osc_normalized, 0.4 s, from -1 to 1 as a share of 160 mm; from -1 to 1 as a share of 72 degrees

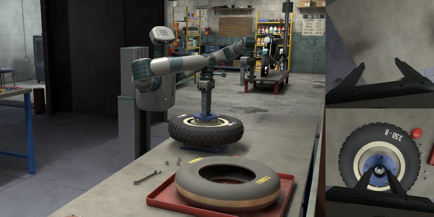R 485 -364 939, 0 0 -100, 0 -100 0, 56. L 554 258 1015, 0 -1 -100, -24 -97 1, 114. Base. Camera 1076 -2225 1354, -40 89 -20, 91 41 0

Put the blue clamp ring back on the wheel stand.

[-0.004, 0.013, -0.031, 0.000, 0.001, -0.007, 0.29, 0.000, 0.000, 0.000, 0.000, 0.000, 0.000, -0.78, 0.000, 0.000, 0.000]
